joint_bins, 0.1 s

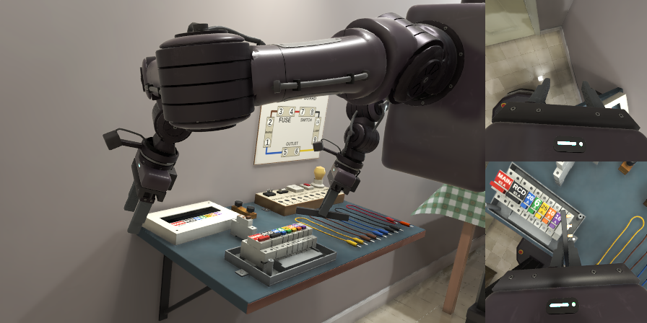R joints 95 43 -119 130 -54 -25 -51, 361 -96 120, 23 19 -96, 64 -76 1, 9. L joints 26 79 -33 114 -76 -27 4, 446 405 157, 30 14 -94, 90 -36 23, 63. Torso joints 792. Base. Camera -228 791 458, 70 -68 -22, -67 -73 12

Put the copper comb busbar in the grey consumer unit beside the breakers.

130 116 129 124 133 140 101 0 129 129 129 129 126 129 129 146 125 128 128 128
